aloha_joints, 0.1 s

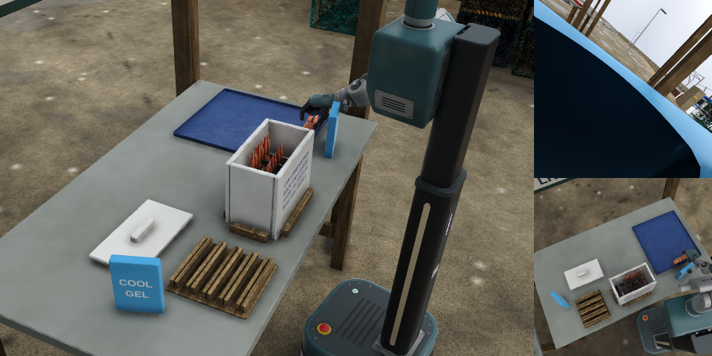R joints 40 71 -93 110 -36 -35 111, 460 -244 44, 34 7 -94, 92 20 35, 22, tips 15 21 124, 15 73 125, 7 44 74, -10 40 66, -21 39 60. Torso joints 731. Base. Camera -420 1316 1063, 45 -68 -58, -81 -58 4
[0.700, 1.231, -1.620, 1.922, -0.622, -0.603, 1.943, 0.23, 0.015, 0.021, 0.124, 0.015, 0.073, 0.125, 0.007, 0.044, 0.074, -0.010, 0.040, 0.066, -0.021, 0.039, 0.060, 0.731, 0.000, 0.000, 0.000]

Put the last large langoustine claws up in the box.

[0.795, 1.277, -1.651, 1.931, -0.422, -0.519, 1.795, 0.23, 0.015, 0.021, 0.124, 0.015, 0.073, 0.125, 0.007, 0.044, 0.074, -0.010, 0.040, 0.065, -0.021, 0.039, 0.060, 0.731, 0.000, 0.000, 0.000]
